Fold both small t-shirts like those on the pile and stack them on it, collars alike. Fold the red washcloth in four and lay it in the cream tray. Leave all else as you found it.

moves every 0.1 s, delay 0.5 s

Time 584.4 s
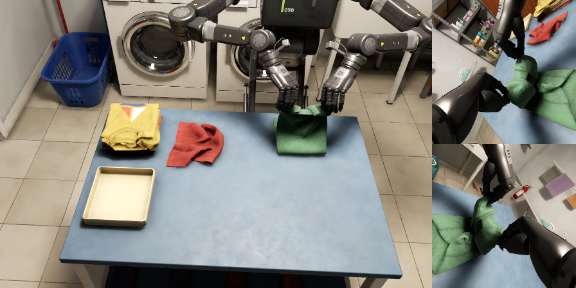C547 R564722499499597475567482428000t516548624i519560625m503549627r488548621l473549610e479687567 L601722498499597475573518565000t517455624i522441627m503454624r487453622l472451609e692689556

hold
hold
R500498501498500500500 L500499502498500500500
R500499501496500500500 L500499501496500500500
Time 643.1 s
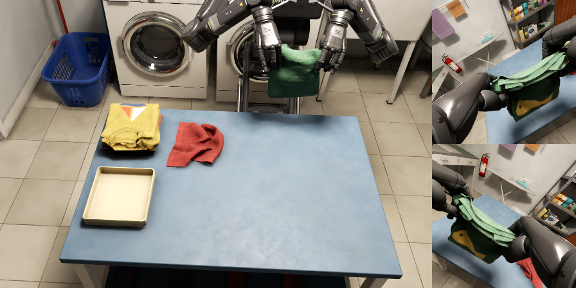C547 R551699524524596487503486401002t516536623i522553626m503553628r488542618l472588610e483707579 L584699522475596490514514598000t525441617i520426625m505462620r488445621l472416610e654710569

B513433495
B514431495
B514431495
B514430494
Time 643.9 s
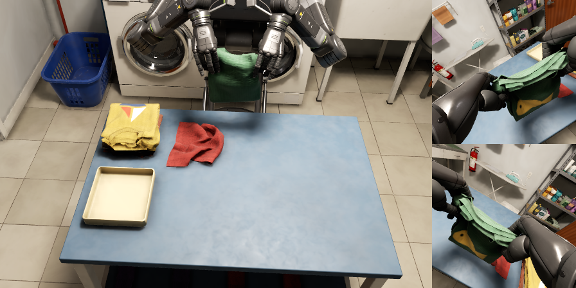C547 R495699517523596486501486401002t516536623i522553626m503553628r488542618l472588610e429707574 L529699515475596490517514598000t525441617i520426625m505462620r488445621l472416610e600710560

B512441496
B511445496
B510450497
B509456497
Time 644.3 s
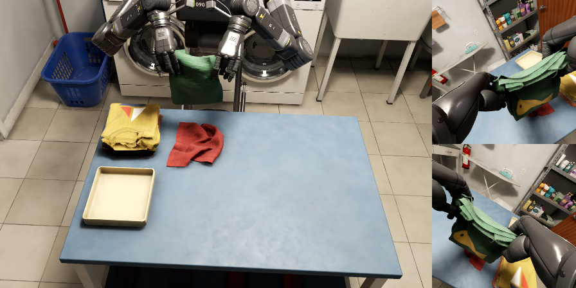C547 R467699515523596486500486401002t516536623i522553626m503553628r488542618l472588610e399707572 L501699511475596491518514597000t525441617i520426625m505462620r488445621l472416610e570710555

B508463497
B506470497
B505477498
B503484499
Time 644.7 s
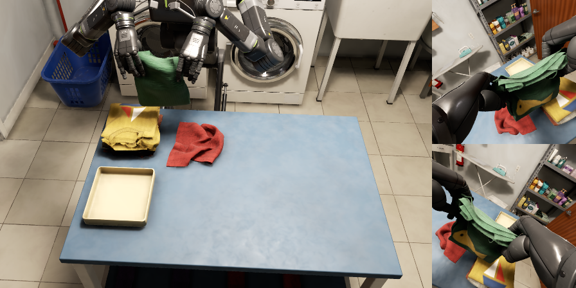C547 R441699513523596486498486401002t516536623i522553626m503553628r488542618l472588610e374707571 L474699509475596491519514597000t525441617i520426625m505462620r488445621l472416610e545710552

B502492500
hold
hold
hold
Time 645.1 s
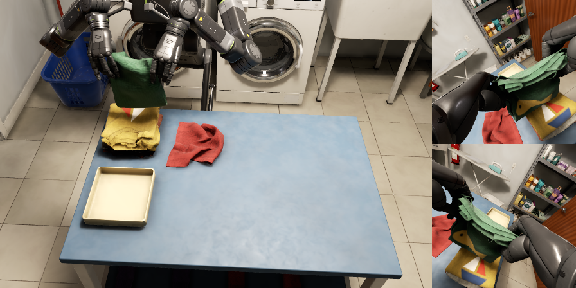C547 R425699511523596486497486401002t516536623i522553626m503553628r488542618l472588610e360707570 L458699507475596491520514597000t525441617i520426625m505462620r488445621l472416610e531710550

hold
hold
hold
hold
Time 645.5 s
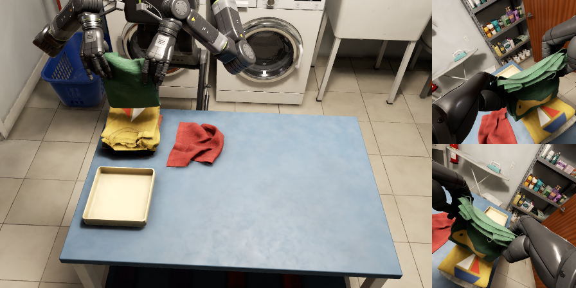C547 R422699511523596486497486401002t516536623i522553626m503553628r488542618l472588610e358707570 L455699507475596491520514597000t525441617i520426625m505462620r488445621l472416610e529710550

hold
R500499503 L500499503
R499499505501499500500 L499499506501499500500
R497499507502499500500 L498499509502499500500
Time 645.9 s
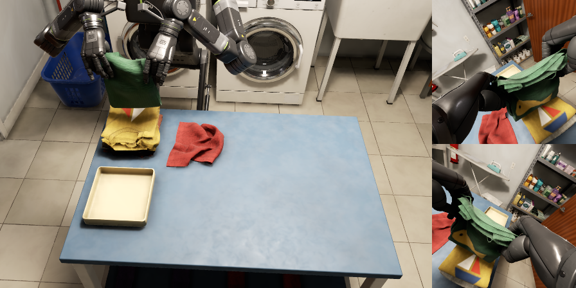C547 R422699511523596486497486401002t516536623i522553626m503553628r488542618l472588610e358707570 L455699507475596491520514597000t525441617i520426625m505462620r488445621l472416610e528710550

R496499509502498500500 L497499511502498500500
R496500511503498500500 L496500514503498500500e500495498
R495501513503498500500 L495501516504497500500e504490496
R495502514504497500500 L496502517504497499500e507485495
R495503514505497500500 L496503517504498499500e506487496
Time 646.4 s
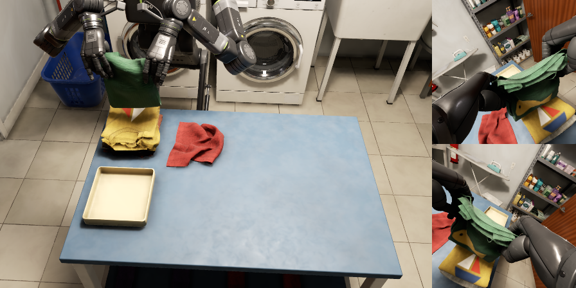C547 R422699512523596486498487401002t516536623i522553626m503553628r488542618l472588610e357707570 L455699508475596492519513597000t525441617i520426625m505462620r488445621l472416610e528710549

R495504513506497500500 L496505516505498500500e506487497
R496506513506498500500e489497506 L496507515506498500500e506488497
R497510511506498500500e486495508 L497509513506498500500e508489498
R497512509506499500500e488497508 L498511512506499500500e509490499
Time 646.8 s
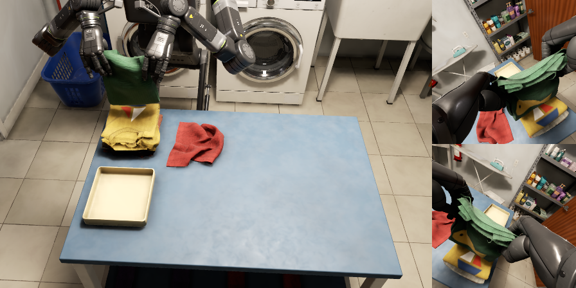C547 R419700517523597492501491400002t516536623i522553626m503553628r488542618l472588610e355708572 L453700514475597495516509598000t525441617i520426625m505462620r488445621l472416610e528707548

R498514507506499499500 L499513509506499500500e511491500
R499515506506499499500 L500515507506499500500e510493501
R500515503506499500500 L500516503507499500500e506498501
R500514499507499500500 L501515500508499500500
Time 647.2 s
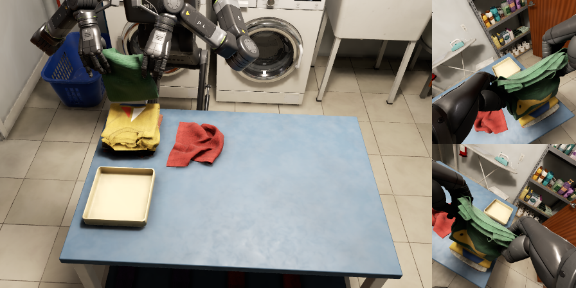C547 R418702521524597499504498400002t516536623i522553626m503553628r488542618l472588610e351707574 L452702519476597501513503599000t525441617i520426625m505462620r488445621l472416610e531702547

R500512492509499500500 L500512494509499500500
R500509487509499500500 L500508488509499500500
R500507484509499500500 L499507484509499500500
R500506484508500500500 L500507483508500500500
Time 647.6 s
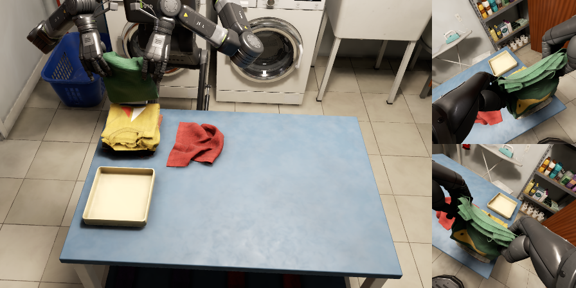C547 R417708524525597507505506400002t516536623i522553626m503553628r488542618l472588610e350708577 L451708523476597508512495599000t525441617i520426625m505463620r488445621l472416610e535700547

R500507484509500500500 L500507485508500500500
R499508485509500500500 L500508486509499500500
R499509485509499500500 L500509486509499500500
R499509486508499500500 L500509486509499500500
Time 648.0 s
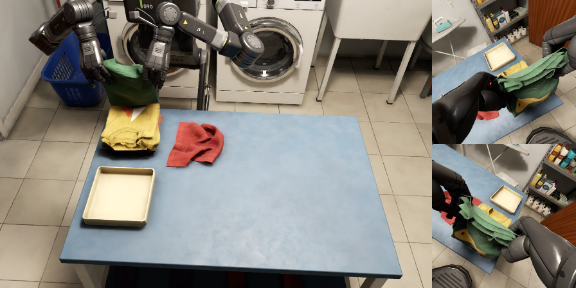C547 R417713521524595518507517402002t516535623i522553626m503552628r488542618l472588610e353708574 L451713520476595519511483598000t525441617i520426625m505463620r488445621l472416610e533701547

R500509488508500500500 L500509488508500500500
R500508490506500500500 L500507491506500500500
R500506493505500500500t506542476 L500505493504500500500
R500503495503500500500 L501503495503499500500
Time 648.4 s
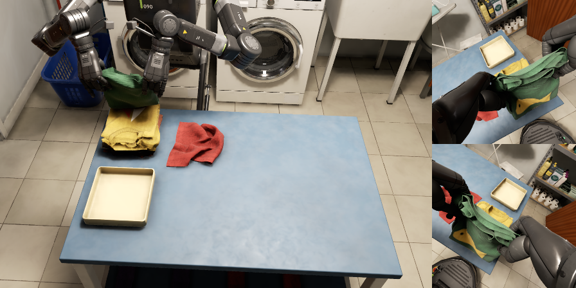C547 R417716515525592530507529405002t516535623i522552626m503552628r488542618l472588610e357707570 L451716514476592531510471595000t525441616i520426625m505463620r488445621l472416610e531701547

R500501498
L500500500
hold
hold
